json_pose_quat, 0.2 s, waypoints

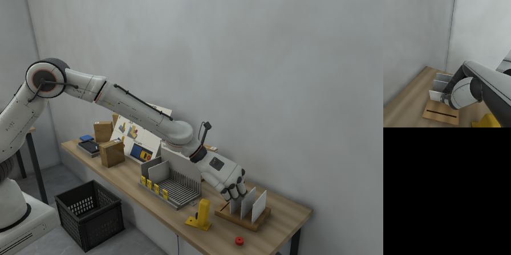R 557 -611 93, 46 -12 -88, -21 -98 3, 0, tips 21 52 177, 24 72 178, 9 62 105, -14 57 93, -30 56 84. Base. Camera -225 -934 643, 79 51 -35, 54 -84 -3
{"arm": {"position": [0.557, -0.611, 0.093], "rotation": [0.039, 0.965, -0.098, 0.240], "gripper": 0.000, "thumb": [0.021, 0.052, 0.177], "index": [0.024, 0.072, 0.178], "middle": [0.009, 0.062, 0.105], "ring": [-0.014, 0.057, 0.093], "little": [-0.030, 0.056, 0.084]}, "base": [0.000, 0.000, 0.000]}

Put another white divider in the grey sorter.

{"arm": {"position": [0.558, -0.611, 0.093], "thumb": [0.023, 0.067, 0.172], "index": [0.025, 0.063, 0.175], "middle": [0.009, 0.061, 0.101], "ring": [-0.014, 0.057, 0.090], "little": [-0.030, 0.056, 0.081]}}
